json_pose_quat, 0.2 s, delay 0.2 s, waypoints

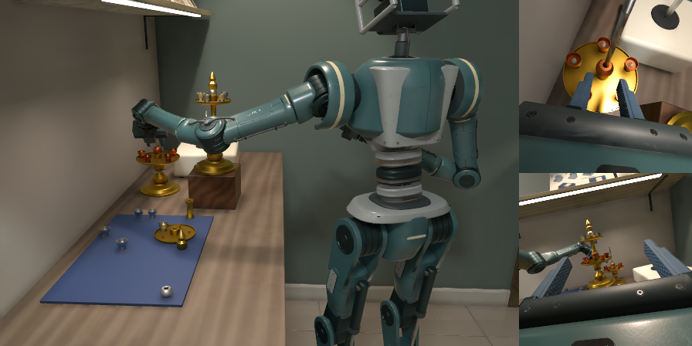R 305 75 306, 46 80 38, 87 -50 1, 110. L 538 627 198, 71 -20 -67, -27 -96 0, 37. Base. Camera -1003 775 577, 90 -32 -31, -33 -94 0
{"right": {"position": [0.305, 0.075, 0.306], "rotation": [0.415, -0.481, -0.282, -0.719], "gripper": 0.110}, "left": {"position": [0.538, 0.627, 0.198], "rotation": [0.053, 0.906, -0.123, 0.402], "gripper": 0.037}, "base": [0.000, 0.000, 0.000]}

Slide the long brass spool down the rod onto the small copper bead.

{"right": {"position": [0.305, 0.075, 0.305]}, "left": {"position": [0.487, 0.618, 0.208], "rotation": [0.055, 0.904, -0.124, 0.404]}}
